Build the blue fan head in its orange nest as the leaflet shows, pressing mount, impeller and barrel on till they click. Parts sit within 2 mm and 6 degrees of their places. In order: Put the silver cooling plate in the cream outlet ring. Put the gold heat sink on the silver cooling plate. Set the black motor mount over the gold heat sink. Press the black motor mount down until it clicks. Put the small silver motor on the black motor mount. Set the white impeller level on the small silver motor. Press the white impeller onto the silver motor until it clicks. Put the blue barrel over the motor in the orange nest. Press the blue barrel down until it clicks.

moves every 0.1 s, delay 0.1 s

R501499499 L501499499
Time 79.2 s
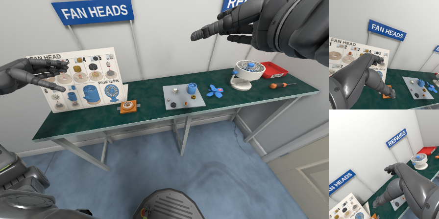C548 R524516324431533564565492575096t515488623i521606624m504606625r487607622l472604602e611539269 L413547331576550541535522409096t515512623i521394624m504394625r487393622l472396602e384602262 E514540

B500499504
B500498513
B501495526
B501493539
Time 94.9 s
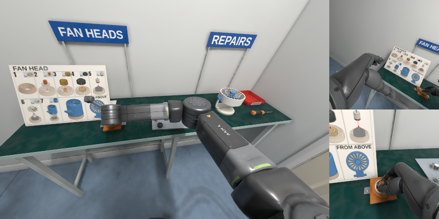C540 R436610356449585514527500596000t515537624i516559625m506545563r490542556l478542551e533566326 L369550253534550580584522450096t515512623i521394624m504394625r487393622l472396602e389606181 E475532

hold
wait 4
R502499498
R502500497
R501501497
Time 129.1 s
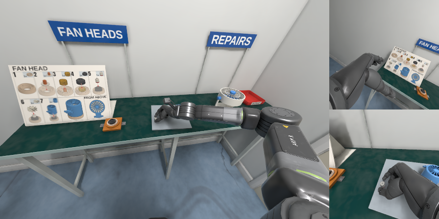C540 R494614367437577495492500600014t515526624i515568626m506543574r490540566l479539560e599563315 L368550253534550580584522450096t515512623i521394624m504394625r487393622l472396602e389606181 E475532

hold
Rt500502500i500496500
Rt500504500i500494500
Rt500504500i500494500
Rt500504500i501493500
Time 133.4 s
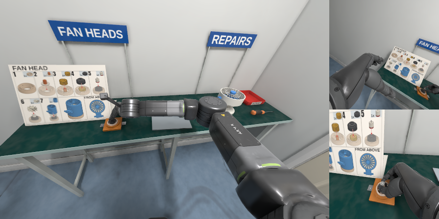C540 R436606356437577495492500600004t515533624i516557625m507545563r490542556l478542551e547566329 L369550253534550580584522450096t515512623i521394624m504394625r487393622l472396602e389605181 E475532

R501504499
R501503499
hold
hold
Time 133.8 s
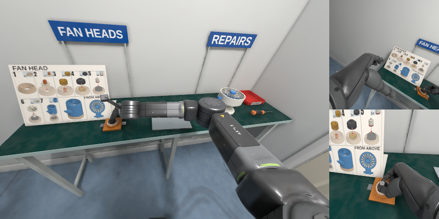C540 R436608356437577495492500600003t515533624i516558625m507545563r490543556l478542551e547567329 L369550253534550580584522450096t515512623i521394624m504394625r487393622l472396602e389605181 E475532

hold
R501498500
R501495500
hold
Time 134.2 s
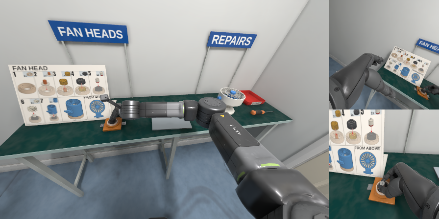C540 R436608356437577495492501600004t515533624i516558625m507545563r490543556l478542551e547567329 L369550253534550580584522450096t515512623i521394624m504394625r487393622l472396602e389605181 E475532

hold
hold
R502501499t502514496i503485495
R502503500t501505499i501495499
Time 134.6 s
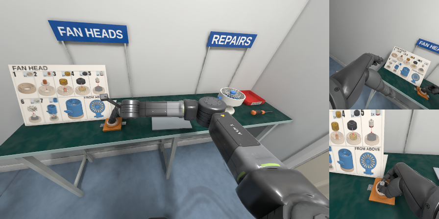C540 R436607356437577495492500600004t515533624i516558625m507545563r490543556l478542551e547566329 L369550253534550580584522450096t515512623i521394624m504394625r487393622l472396602e389605181 E475532

R501501500t500499500i500501500
R501496500t500499500
R501493499t500499499i499502499
R502490500t500498500i499502500
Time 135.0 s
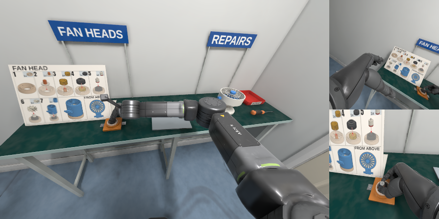C540 R436607356437577495493500600007t516531624i516560626m507545563r490543556l478542551e547566329 L369550253534550580584522450096t515512623i521394624m504394625r487393622l472396602e389605181 E475532

R508490503t500494500i499507500m500500502r500499501l500499501
R516493506t500489501i500512500m500501504r500500503
R527496511500499500500t500485501i500516500m500499506r500499504l501498505
R535497515501498500500t500486500i500515500m500499503r500498507l501499503
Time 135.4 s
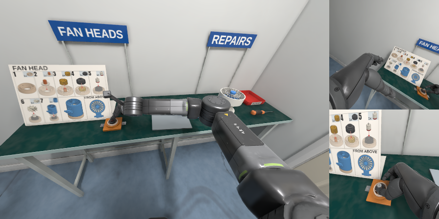C540 R440604358437577495492500600019t515523624i515569626m507545566r490542558l478541552e550565329 L369550253534550580584522450096t515512623i521394624m504394625r487393622l472396602e389605181 E475532

R542498519501496499500t500492500m499498507l501499506e539492498
R547499520500495499500r500499505e541490496
R549499522500494498500i500501500r500500502l500499504
R550499522500493498500r500500502
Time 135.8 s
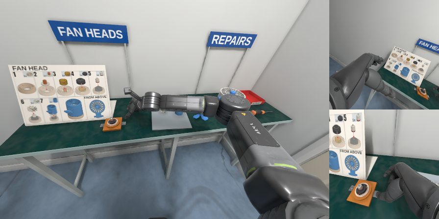C540 R457604366438578492487500599035t515512624i515581626m506543573r490540565l479540558e566562328 L369550253534550580584522450096t515512623i521394624m504394625r487393622l472396602e389605181 E475532

R549499522500492498500
R550499522500492498500
R550499522501493498500
R550498523501493498500
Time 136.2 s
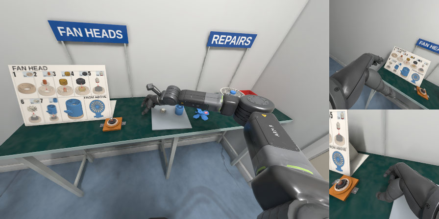C540 R480604376442580485475500597035t515512624i515581626m506543574r490540566l478539560e584559323 L368550253534550580584522450096t515512623i521394624m504394625r487393622l472396602e389605181 E475532

R548498521501493498500
R546498520501494499500
R541500518500496499500
R535500515
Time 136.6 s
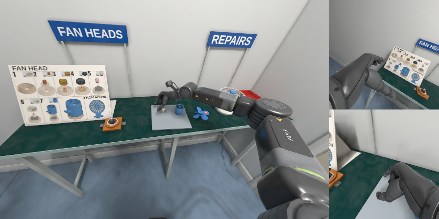C540 R497604384445581482468500595035t515512624i515581626m506543574r490540566l478539560e591559320 L368550253534550580584522450096t515512623i521394624m504394625r487393622l472396602e389605181 E475532

R525499510500499499500
R518499507
R509499503
hold
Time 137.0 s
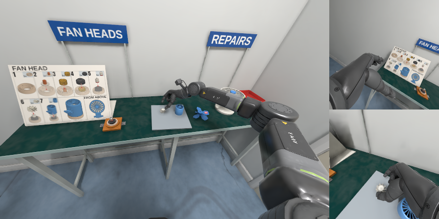C540 R507604388446582481467500594035t515512624i515581626m506543574r490540566l478539560e595560317 L368550253534550580584522450096t515512623i521394624m504394625r487393622l472396602e388605181 E475532

hold
hold
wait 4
R498506499e498499501
R496514498
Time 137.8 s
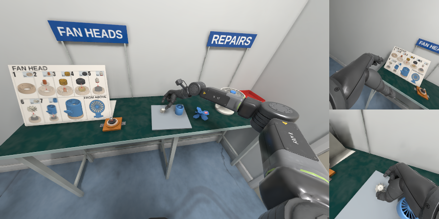C540 R507604388446582481467500594035t515512624i515581626m506543574r490540566l478539560e595561317 L368550253534550580584522450096t515512623i521394624m504394625r487393622l472396602e388605181 E475532

R496520497
R497522497
R499518498
R500511499
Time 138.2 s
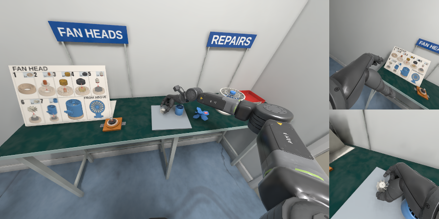C540 R505613388446582481467500594035t515512624i515581626m506543574r490540566l478539560e594563318 L368550253534550579584522450096t515512623i521394624m504394625r487393622l472396602e389606181 E475532

R500505499
hold
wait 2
R501499500t500505500i500495500
R502499501
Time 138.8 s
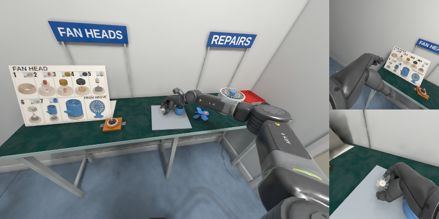C540 R505615387446582481467500594035t515512624i515581626m506543574r490540566l478539560e593564318 L368550253534550580584522450096t515512623i521394624m504394625r487393622l472396602e389606181 E475532

Ri500495500
Rt500504500i500494500
Rt500504500i500494500
Rt500504500i500494500
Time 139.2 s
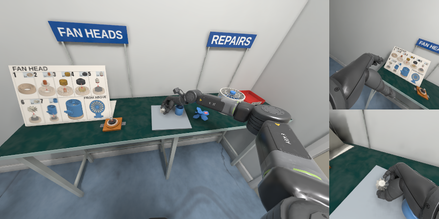C540 R505615388446582481467500594027t516517625i515575626m506543574r490540566l478539560e593564318 L368550253534550580584522450096t515512623i521394624m504394625r487393622l472396602e389606181 E475532

Rt499500500i500497500
Rt499505499i500494499r500500499
Rt500509498i501490498m501500497r500500497l501500497
R500498499t501511498
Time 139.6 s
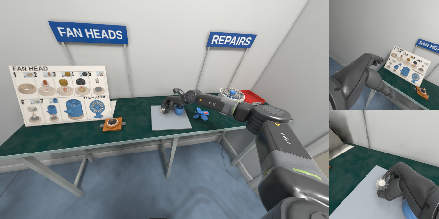C540 R505615388446582481467500594024t515519625i515572626m506543574r490540566l478539560e593564318 L368550253534550580584522450096t515512623i521394624m504394625r487393622l472396602e389606181 E475532

R496493497t501511498i501489497m500500497r500500497l501501497
R490487495t501511498m500500497r500500497l501501497
R478484489500501500500t501508499i501492498m500500497
R468486484500503500500m500500497r500500497l500500498
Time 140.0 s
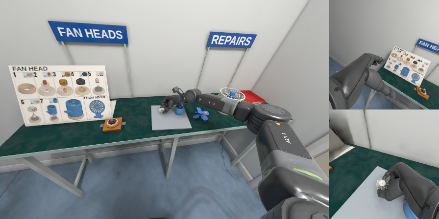C540 R503613387446582481467500594022t515520624i515570625m506543570r490540562l479540556e593563318 L368550253534550580584522450096t515512623i521394624m504394625r487393622l472396602e389606181 E475532

R458487480500506500500m500500497r500501497l500500498
R453488477500508500500t500509499m500500497
R451489476500510500500
R451489476500512500500m500501498r500501498l500501499e469494513
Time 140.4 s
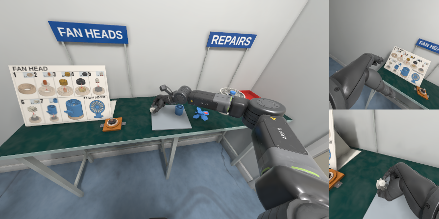C540 R487608380445582485474500597022t516520624i515571625m506543566r490541559l479540553e587559322 L368550253534550580584522450096t515512623i521394624m504394625r487393622l472396602e389606181 E475532

R451488476500513501500e464496513
R451487476500513501500
R451488477500512500500
R451489477500512500500
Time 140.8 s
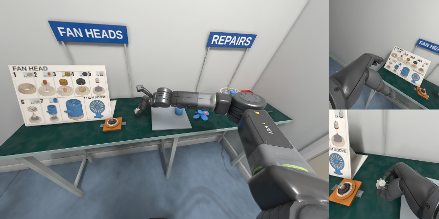C540 R466603370443582495491500600023t515520625i515571625m506544564r490542557l478541552e573558327 L368550253534550580584522450096t515512623i521394624m504394625r487393622l472396602e389606181 E475532

R451488476500511500500
R453489477500509500500
R459492480500506501500
R466497483500504501500
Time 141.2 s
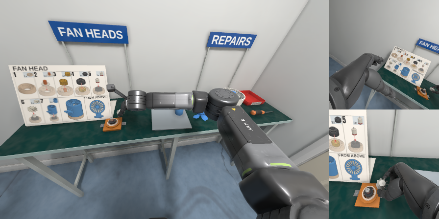C540 R446599361443582503506500600023t515520625i515571625m506544564r490542557l478541552e551557329 L368550253534550580584522450096t515512623i521394624m504394625r487393622l472396602e389606181 E475532

R480504490
R491509495
R499508498
hold
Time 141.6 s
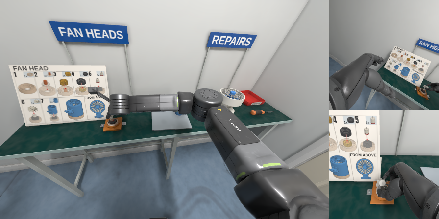C540 R436601356443582505510500600023t515520625i515571625m506544564r490542557l478541552e540559329 L369550253534550580584522450096t515512623i521394624m504394625r487393622l472396602e389606181 E475532

hold
R501498500
hold
R501499500
R502500500
R502502500
